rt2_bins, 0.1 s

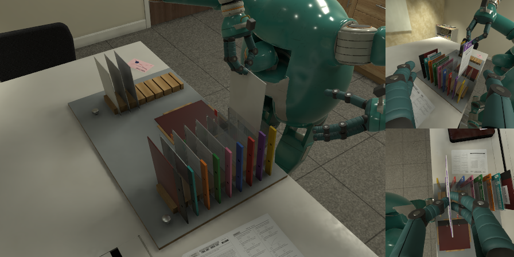R 336 78 403, 9 45 -89, 99 -16 1, 0, tips 0 -7 144, 12 6 146, -12 6 146. L 328 334 403, 40 -87 -27, -89 -44 9, 126, tips 0 75 145, 12 -74 147, -12 -74 147. Base. Camera 992 633 947, -48 -57 -67, -76 65 0

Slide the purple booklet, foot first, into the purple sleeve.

0 128 128 125 128 128 128 255 128 128 128 128 128 128 128 128 128 128 128 128 128 128 128 0 128 128 128 128 128 128 128 128 128 128 128 128
